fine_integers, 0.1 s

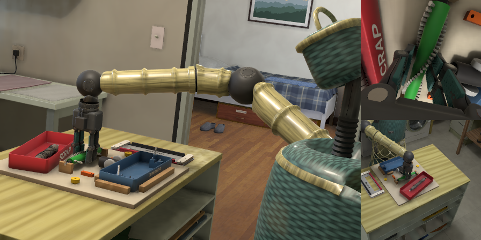R 885 87 45, 0 0 -100, -90 -44 0, 32. Camera -547 1063 575, 70 -68 -22, -67 -73 11
88508,8686,4529,26604,-16668,-55,3216

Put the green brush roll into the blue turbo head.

88531,8670,5000,26612,-16663,-43,0
